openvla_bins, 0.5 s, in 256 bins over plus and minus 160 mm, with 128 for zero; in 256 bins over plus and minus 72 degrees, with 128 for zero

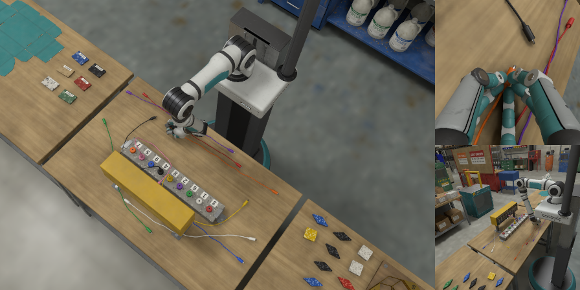R -241 -91 2180, -63 -5 78, 68 -51 52, 12, tips 0 -14 147, 13 -4 146, 9 11 146, -6 12 146, -12 -6 146. Base. Camera 1965, 6 -42 -90

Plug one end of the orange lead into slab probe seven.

128 124 119 128 128 128 15 128 130 127 126 129 127 127 127 127 129 127 127 129 129 127 128 128 128
